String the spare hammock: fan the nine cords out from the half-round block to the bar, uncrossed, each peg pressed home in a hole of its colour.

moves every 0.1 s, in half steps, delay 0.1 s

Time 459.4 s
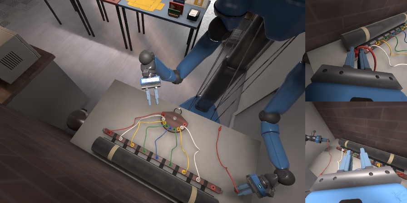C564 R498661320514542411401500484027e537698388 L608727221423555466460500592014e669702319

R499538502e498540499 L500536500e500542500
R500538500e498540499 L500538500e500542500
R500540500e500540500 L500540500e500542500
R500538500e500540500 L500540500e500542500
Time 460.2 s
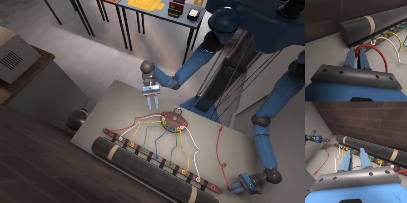C564 R499679320514542411401500484027e536716388 L608745221423555466460500592014e669720319

R499522502e490530498 L500522500e501536498
hold
L500500500
hold
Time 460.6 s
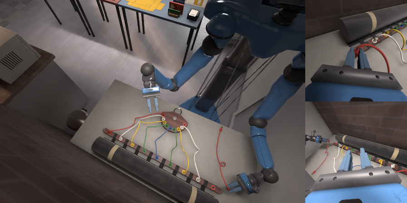C564 R498683320514542411401500484027e535722388 L608749221423555466460500592014e669727318

hold
hold
hold
L491510501499506506500
L476516500497512512500
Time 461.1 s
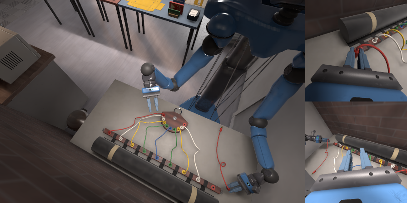C564 R499683320514542411401500484027e535722388 L608749221423555466460500592014e669727318

L450508500492520523500
L429500502489522530500
L441508501491514527500
L463522499494506519500
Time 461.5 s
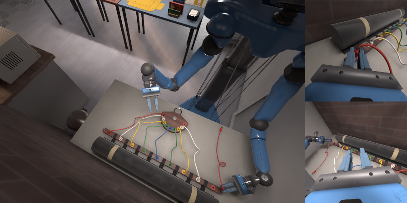C564 R499683320514542411401500484027e535722388 L598751221412540475473500596014e667724314

L483526499
L496522500498500504500
L499514502
L502506501
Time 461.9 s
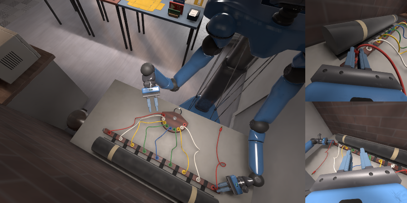C564 R498683320514542411401500484027e535722388 L593756221408531476475500597014e666722311

hold
R500500500 L500500500
hold
hold
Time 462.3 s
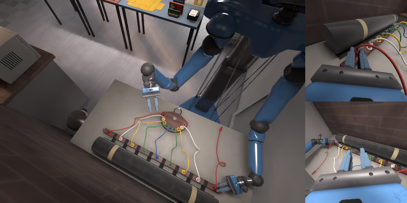C564 R498683320514542411401500484027e535722388 L593757221408531476475500597014e666722311

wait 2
L502504501500502500500
L501508503
L499508502500502500500
L499510502
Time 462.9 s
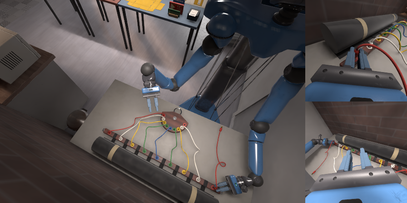C564 R499683320514542411401500484027e535722388 L593758221408531477476500597014e666722310

L500510500
L502510501
hold
hold
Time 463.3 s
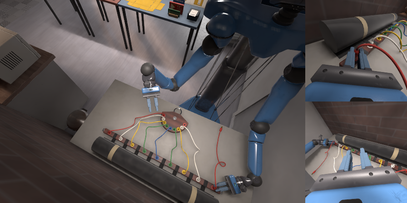C564 R498683320514542411401500484027e535722388 L592760221407530477477501597014e665721309

hold
hold
L502514501503490499500
L502524501502486496500
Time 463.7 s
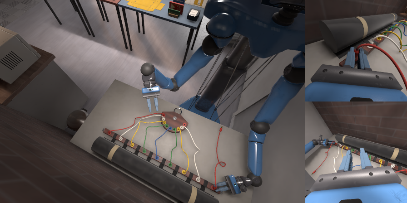C564 R498683320514542411401500484027e535722388 L592760221408530477476500597014e666721309

L499530502502506496500
L501532503502526494500
L502534501503506493500
L502530501503478493500
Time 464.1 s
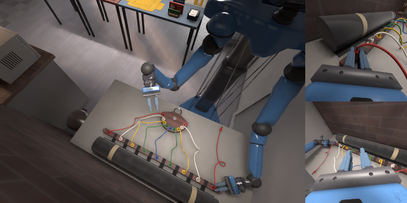C564 R499682321514542410401500484027e535722388 L592763221406530482481500598014e665718305

L501528503502488494500
L501526503502512494500
L501518503502514494500
L501506503502502496500
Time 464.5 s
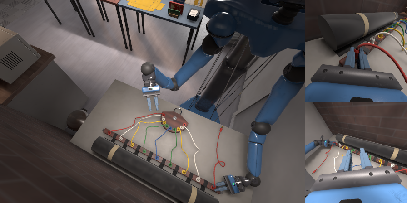C564 R499683321514542410401500484027e535722388 L592763221407530479478500598014e665720307

L501504503501496498500
hold
hold
L501500503
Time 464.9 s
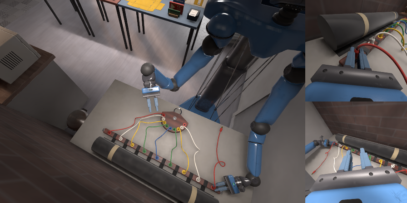C564 R498683320514542411401500484027e535722388 L592763221407530478477500597014e665721308

L501496503
L501494503
hold
hold
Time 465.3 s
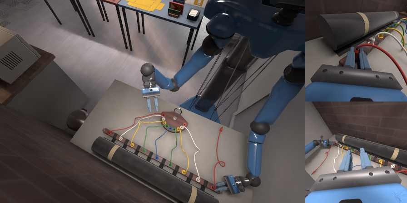C564 R498683319514542411401500484027e535722388 L592763221408531478477500597014e665721308

L503494503500500500513
hold
hold
hold
R504500500500498500500 L504498502
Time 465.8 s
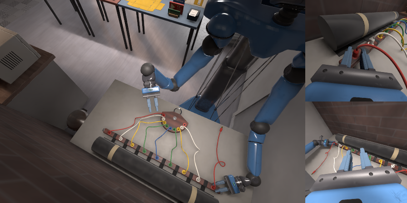C564 R498683320514542411401500484027e535722388 L593762221408531478477500597027e665721309

R520510493500490504500 L523494503
R543520486502482512500 L544488508
R570532480502476516500 L569480517
R589540475501472518500 L586472524
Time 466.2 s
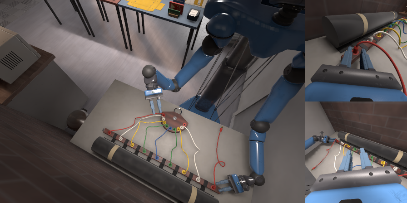C564 R505686318520544412403495475027e537723387 L599760223408532478477500597027e668723311

R603546473501468518500 L580460532501498498500
R609550469503468519500 L561448540500498496500
R609552469504468517500 L538438553501498494500
R607552468504468517500 L521432563502500490500
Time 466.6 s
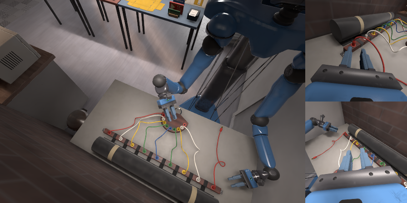C564 R528697311533549420414482453027e550728385 L615751230409534476475501597027e674729322

R607554468503466519500 L516426568503500488500
R606552472500466520500 L516422568504498486500
R590542478501468518500 L519416567504494486500
R566532483503474514500 L522410564504490486500
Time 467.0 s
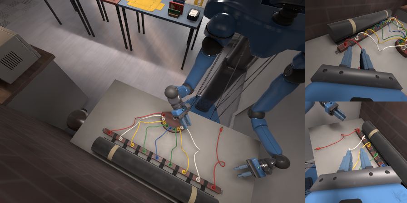C564 R552708304545556430432472433027e563732386 L620734245413543475473501596027e676733335

R534518491501484509500 L525406559504484485500
R510506498 L527406553506478485500
L526418542507476488500
L520436528508478491500
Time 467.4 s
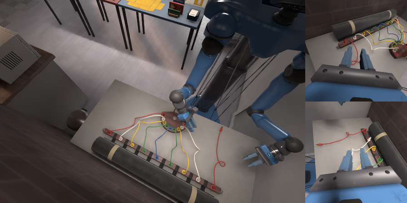C564 R558712302548559435440468426027e566732385 L626714257423554465459501591027e676734340

L512464514506486496500
hold
hold
hold
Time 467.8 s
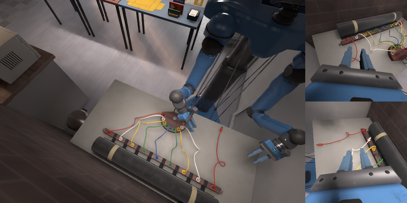C564 R558712302548559435440468426027e566732385 L628708260428557460451500587027e675733337

hold
L499498502
R500496500 L500494500
R500484500e499486497 L500484500e499486497
R500470500e500468500 L500472500e499470502
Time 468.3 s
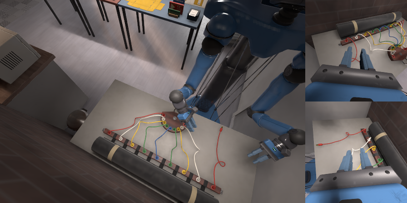C564 R558711302548559435440468426027e566732385 L628708260428557461452500588027e675733337

R502458501e499458497 L500458500e500458500
R501448503e494456493 L501448503e499456491
R499450502e494458493 L501450503e499458491
R500458500e497460497 L500458500e499460497
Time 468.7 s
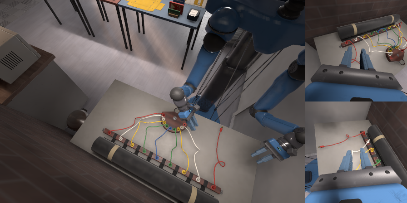C564 R558702302548559435440469426027e565724384 L628699260428557461452500588027e675725336

R500462500e500460500 L498464499e500462500
R500464500e500460500 L500464500e499462502
R500464500e500460500 L502462501e499462502
R500462500e500460500 L502462501e500460500
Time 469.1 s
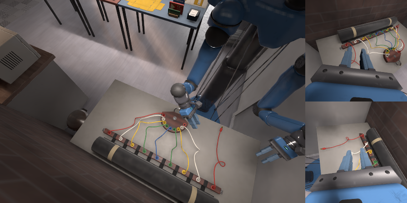C564 R558693302548559435440469426027e565716384 L628690260428557461452500588027e675717335

R500460500e500460500 L500462500e500460500
R500468500e503462503 L500468500e499462506
R500482500e506470507 L500482500e502470512
hold
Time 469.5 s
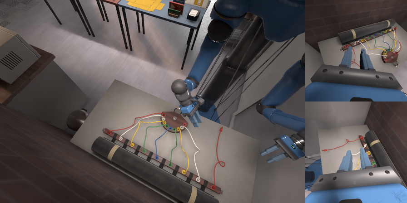C564 R558685302548559435440468426027e565707384 L628682260428557461452500588027e675708336

hold
hold
hold
hold
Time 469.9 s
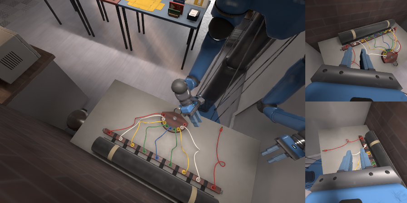C564 R558685302548559435440468426027e566706385 L628681260428557461452500588027e675707337

R506510485503492503500
R514524467503482508500
R532540455504472511500
R550556450505466513500
